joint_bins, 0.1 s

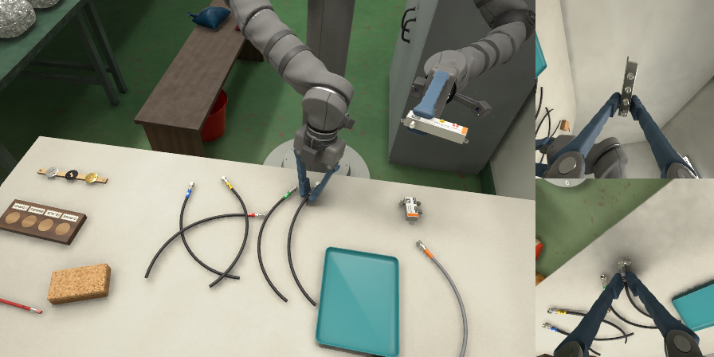R joints 80 -3 -99 41 106 -87 100, 690 -1 26, 16 -7 -98, 45 89 1, 6. L joints 33 42 -44 105 -50 -25 20, 699 179 282, 90 -35 26, -24 9 97, 16. Camera 1228 13 753, -61 -13 -78, -16 99 -4

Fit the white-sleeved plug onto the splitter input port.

136 130 128 135 136 121 130 5 128 128 128 128 128 128 128 1
